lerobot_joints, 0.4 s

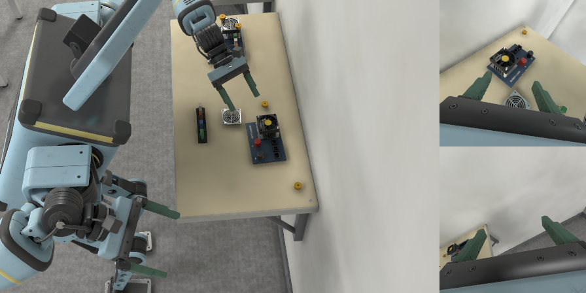R joints 115 132 -35 144 105 -65 -137, 289 -451 342, 85 -15 -51, -25 -96 -13, 110. L joints 120 57 -97 125 -108 35 19, 501 105 96, 42 -66 -62, -85 -53 0, 80. Torso joints 385. Base. Camera 386 -881 1272, 2 57 -82, 100 -8 -3
{"right_j1.pos": 114.8, "right_j2.pos": 132.0, "right_j3.pos": -35.0, "right_j4.pos": 143.5, "right_j5.pos": 104.8, "right_j6.pos": -65.0, "right_j7.pos": -137.3, "right_grip.pos": 100, "left_j1.pos": 119.6, "left_j2.pos": 57.2, "left_j3.pos": -97.0, "left_j4.pos": 125.5, "left_j5.pos": -108.0, "left_j6.pos": 34.6, "left_j7.pos": 19.0, "left_grip.pos": 73, "t1.pos": 384.8, "forward.pos": 0.0, "left.pos": 0.0, "turn_left.pos": 0.0}

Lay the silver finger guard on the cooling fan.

{"right_j1.pos": 114.8, "right_j2.pos": 132.0, "right_j3.pos": -35.0, "right_j4.pos": 143.5, "right_j5.pos": 104.8, "right_j6.pos": -65.0, "right_j7.pos": -137.2, "right_grip.pos": 100, "left_j1.pos": 116.3, "left_j2.pos": 61.0, "left_j3.pos": -94.9, "left_j4.pos": 119.6, "left_j5.pos": -72.8, "left_j6.pos": 34.7, "left_j7.pos": -26.9, "left_grip.pos": 73, "t1.pos": 384.7, "forward.pos": -0.1, "left.pos": 0.1, "turn_left.pos": 0.0}
